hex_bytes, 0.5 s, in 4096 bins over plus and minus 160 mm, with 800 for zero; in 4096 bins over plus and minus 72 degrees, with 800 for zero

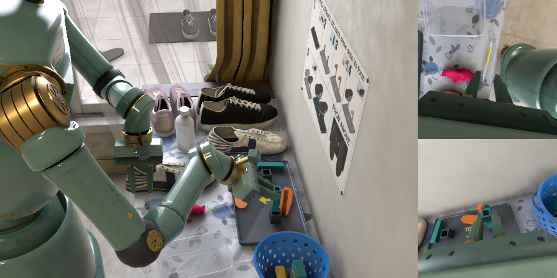R 161 916 911, 81 58 7, 8 1 -100, 17. L -165 887 900, 1 96 -27, -100 0 -5, 30. Base. Camera 1028, 0 63 77, 100 0 0

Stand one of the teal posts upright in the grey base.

79580D8687FF8087FFFFC800800800800800800BAA800800800
